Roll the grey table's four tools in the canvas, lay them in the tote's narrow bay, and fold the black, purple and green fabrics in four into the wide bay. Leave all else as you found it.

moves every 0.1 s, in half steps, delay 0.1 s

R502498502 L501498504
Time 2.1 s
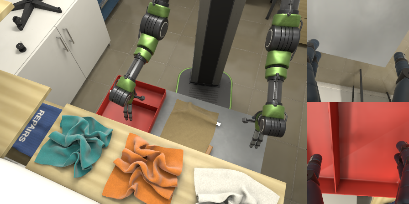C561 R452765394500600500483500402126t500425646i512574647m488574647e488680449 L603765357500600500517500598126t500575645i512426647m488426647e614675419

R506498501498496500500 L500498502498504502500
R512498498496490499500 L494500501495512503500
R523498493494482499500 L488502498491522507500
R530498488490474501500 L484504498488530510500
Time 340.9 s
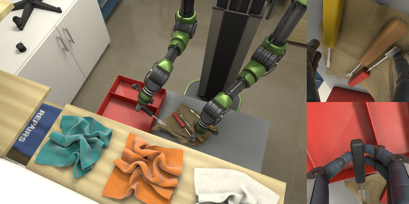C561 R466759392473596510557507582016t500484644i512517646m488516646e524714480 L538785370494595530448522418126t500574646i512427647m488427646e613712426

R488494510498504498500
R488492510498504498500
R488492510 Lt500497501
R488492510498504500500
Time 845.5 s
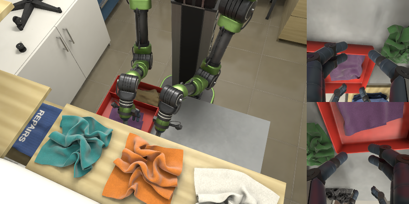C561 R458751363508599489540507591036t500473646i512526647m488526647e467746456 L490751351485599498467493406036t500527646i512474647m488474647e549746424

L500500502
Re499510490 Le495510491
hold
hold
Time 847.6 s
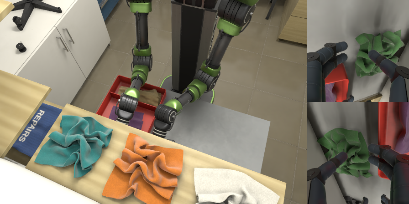C561 R442767337488590459537543583036t500473646i512526647m488526647e466751456 L483770327484593467470464412036t500527646i512474647m488474647e550751425

hold
hold
hold
hold
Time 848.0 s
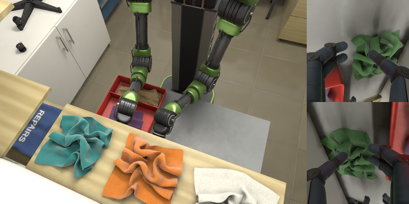C561 R441768334487590458537543582036t500473646i512526647m488526647e466750454 L483772325484593466469463413036t500527646i512474647m488474647e549751424

R499508496502500500500t500503500i500497500m500497500 L499504496502500498500t500496500i500504500m500504500
R496518489504500501500t500504499i500497499m500497499 L495512491505500497500t500495500i500505500m500505500
R493530481508498501500t500503500i500497500m500497500 L492520483505500495500t500495500i500505500
R491536476510498501500t500505499i500496499m500496499 L491526478507502493500t500498500i500501500m500501500
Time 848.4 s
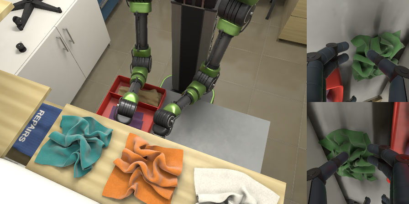C561 R441770333487591460537542583031t500475645i512524646m488524646e466749453 L482773324485593468469464412029t500524646i512477647m488478647e549750423

R492542475512498500500t500499500i500501500m500501500 L489530476509502493500t500493498i500505499m500505499
R491542476514498498500t500499500i500500501m500500501 L489530476509502493500t500497499i500502499m500502499
R493540479519498497500i500501501m500501501 L491532478511502492500t500493498i500506499m500506499
R494536483521498495500 L491530478515502492500t500502501i500500501m500499501
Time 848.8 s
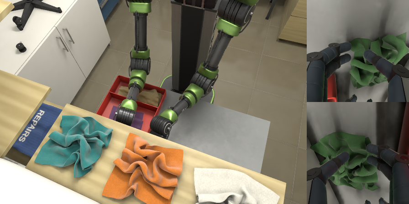C561 R439777328488594467536535586030t500476645i512523647m488523647e464746447 L480779319489596473466471411021t500519644i512481646m488481646e545747418

R496534487523500493500 L492528483517500492500i500499501
R496532489524500491500 L496524485517500492500
R497524492519500493500 L497520492515500494500m500499500
R499516496515500494500 L499512494511500496500
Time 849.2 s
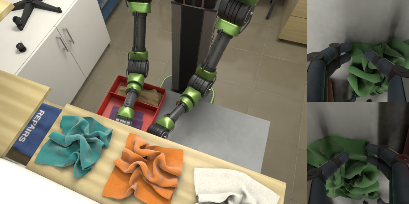C561 R438784326493598481537521591030t500476645i512523647m488523647e463741439 L479784316494598483465482408023t500520645i512481647m488480647e541742412

R498508498510500498500 L498508498508500497500
R500506500507500497500 L500504500507500497500
R500506500508500497500 L500504502508500497500
R500508500509500495500 L500506500510500498500
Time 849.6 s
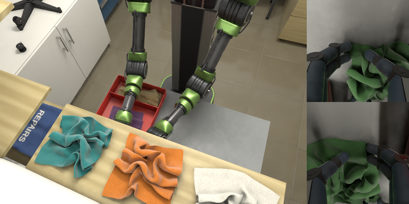C561 R438786325495599487537514592030t500476645i512523647m488523647e461737434 L478786316496599488464488407023t500521645i512480647m488480647e539739408

R500506498511500496500 L500508500510500498500
R500508500511500496500 L500508500511500496500
R500508500513500496500 L502508500511500496500
R500508500513500496500 L502508500511500496500
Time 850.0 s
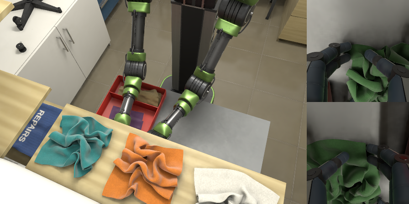C561 R438788325498600494538507592030t500476645i512523647m488523647e460733431 L478788316498600495464495407023t500521645i512480647m488480647e537737405

R500508500 L502506500508500497500
R500508502507500497500 L502506500507500497500
hold
L502506502m500499501
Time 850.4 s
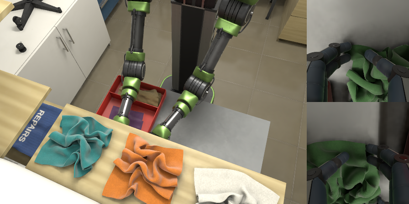C561 R438789325500600499538501593029t500476645i512522647m488522647e459729427 L478789315500600500464500407023t500521645i512480647m488481646e536733402

R500506502i500501500m500501500 L502506502
Lt500501501
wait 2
R501506504504500499500t500502501i500498501m500498501 L501506504504500499500i500501500
R501506506506500499500t500505499i500496499m500496499 L503508505506500499500t500496499i500504499m500504499
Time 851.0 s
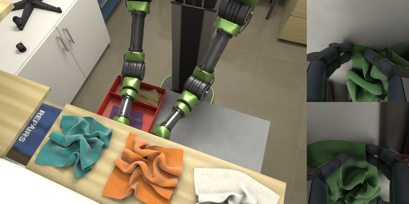C561 R438789324501600500538500593029t500476645i512523646m488523646e459728426 L478788315500600500464500407023t500520645i512480647m488480647e535733402

R503506507507500497500t500511497i500492498m500491498 L503508507507500497500t500490497i500508498m500508498
R503508508506500499500t500516494i500487496m500487496 Lt500485494i500512496m500512496
R502506510 L503506508504500499500t500486495i500511496m500511496
R502502510504500499500t500509497i500491498m500492498 L503502508504500499500i500509497m500509497
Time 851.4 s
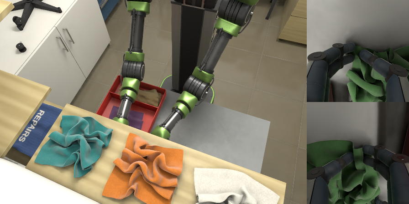C561 R438789325502600503538496593008t500488641i512514644m488513644e459727425 L478789316502600503464504407004t500510642i512489644m488488644e535732401

R504500511t500506499i500494499m500494499 L503500507t500494498
R503500508502500498500i500495499 L503502507502500498500m500505499
Rt500505499i500495499m500494499 Lt500496499
Rt500506498i500494498m500493498 Lt500497500i500504499m500503499
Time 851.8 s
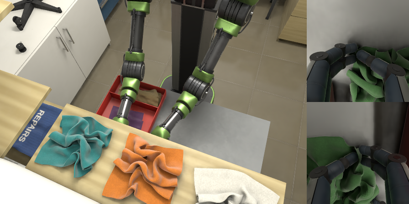C561 R439789326503600505538494593000t500492641i512510644m488510644e459727425 L479789317502600505464505407000t500506641i512491644m488492644e535732401

Rt500505499 Lt500498501m500502500
Rm500494498 Lt500500501i500503500
Rt500503500i500496499m500495499 Lt500501501i500502500m500500501
Rt500502500i500497500m500496499 Lm500501500
Lt500500501i500503500m500502500
Rt500502500 Li500503499
Lt500499500
Rm500496499 Li500504499m500503499
Lt500498500
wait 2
R501502504498500502500 L501502504498500502500
R501500504495500503500 L503500505496500501500i500505498m500503499
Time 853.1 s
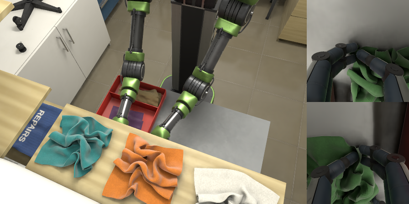C561 R439789326503600505538494593000t500493642i512510645m488510645e459727425 L479789317502600505464505407000t500506642i512491646m488492645e535732401

R501498506491500505500 L503498505492500503500
R501494506489500504500t500502500 L503494505489500504500
R503492507487500504500 L503492507487500504500m500504499
R505488505485500506500 L505488507487500504500t500497499
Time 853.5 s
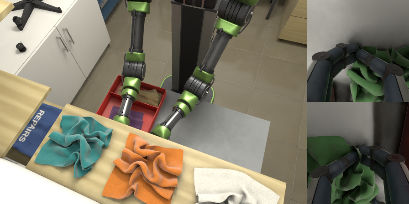C561 R439789327501600501538499593000t500492642i512509645m488510645e460731428 L479789317501600501464501407000t500507643i512492646m488492645e536734403

R507488505485500506500i500496499m500496499 L507488507487500504500
R507488505485500506500t500503499 L507486507487500506500
R507488505485500506500 L509488507487500506500
R509488507485500506500 L509488507487500504500
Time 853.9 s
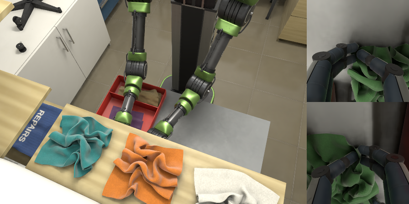C561 R439787327497600492538508592000t500492643i512508645m488509646e461736433 L480787318498600493464493407000t500507643i512492645m488492645e539739408

R507488505487500504500m500496498 L507490507487500504500
R505492505492500503500 L505492507i500502500
hold
hold
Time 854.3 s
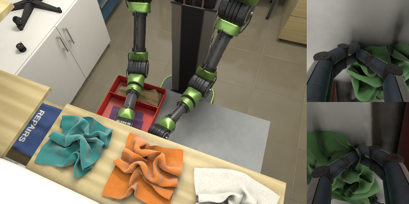C561 R441785327494599484537517591000t500492643i512508645m488509645e463740438 L481785318495599486464485408000t500506643i512495644m488493645e542743412

Lt500497499m500504499
hold
hold
R502496502 Li500502499
B500501500
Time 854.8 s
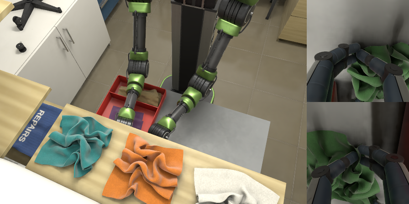C561 R441785327494599484537517591000t500492643i512508645m488508645e463740438 L481785318495599486464485408000t500506643i512495645m488493645e542743412

B500508500
L502498500 B500520501
B500535501
L510498498500500502500 B500547501
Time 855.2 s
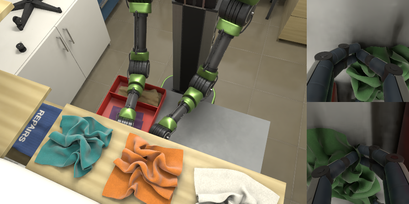C561 R443785326495599484537517591000t500492643i512508645m488508645e466740437 L484785317495599486464485408000t500506643i512496645m488493645e545743410

B501556501
B501560502
B500560502
B500555501
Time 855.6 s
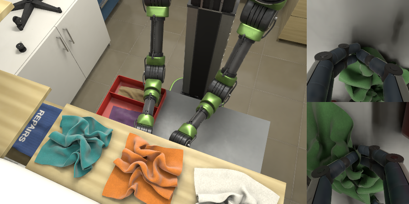C561 R467785317494599484537517591000t500492643i512508645m488508645e488740428 L507785308494599486465484408000t500506643i512496645m488493645e567743402

B500548501
B500538501
B500525501
hold
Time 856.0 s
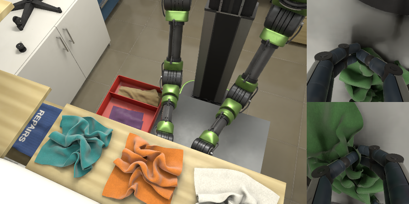C561 R487785309494599484536517592000t500492643i512508645m488508645e508740420 L527785300494599486465484408000t500506643i512496645m488493645e587743395

hold
L493498505
hold
hold
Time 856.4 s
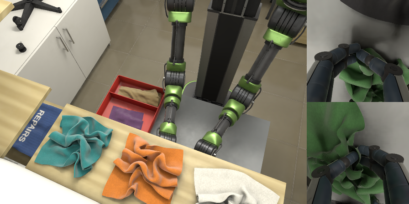C561 R488785309494599484536517592000t500492643i512508645m488508645e510740419 L528785300495599485465484408000t500506643i512496645m488493645e589743394

hold
hold
hold
hold
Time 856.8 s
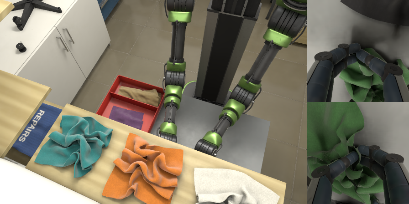C561 R489785308494599484536517592000t500492643i512508645m488508645e510740419 L529785300494599486465484407000t500506643i512496645m488493645e589743394

R502496510 L503496508
R507496519498500500500 L510496518498498502500
R513494532498500502500 L514494528
R514494541496502501500 L517492535496498501500
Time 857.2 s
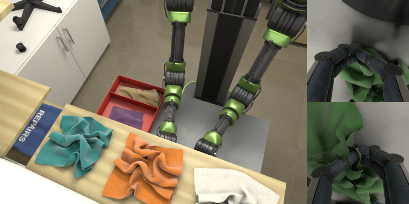C561 R489785309494598484536517592000t500492643i512508645m488508645e510741421 L530785301494599485466484407000t500506643i512496645m488493645e590744395

R516492543496502501500 L519490537496498501500
R516494545496502501500 L521492537496496501500
R516494543498502502500 L521492537496496501500
R516494543498502502500 L520494539498496502500
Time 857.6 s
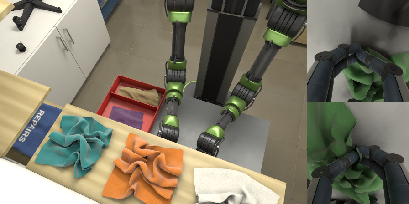C561 R492784316493598481537520591000t500492643i512508645m488508645e512746428 L533783307493598483467481407000t500506643i512496645m488493645e593748401

R516492543496504499500 L520492539498496502500
R516492545 L521492537498496502500
R516492545498504500500 L521492537496496501500
R516492545498504502500 L521494537
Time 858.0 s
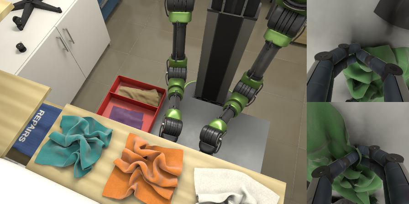C561 R495783324493598479539522590000t500492643i512508645m488508645e514750436 L536782313493598481470479407000t500506643i512496645m488493645e597751407

R516492545498504502500 L521494537498498502500
R516494545498504500500 L521492537497496504500
R516494543498504500500 L520492539
R516494543498504500500 L520492539498496502500
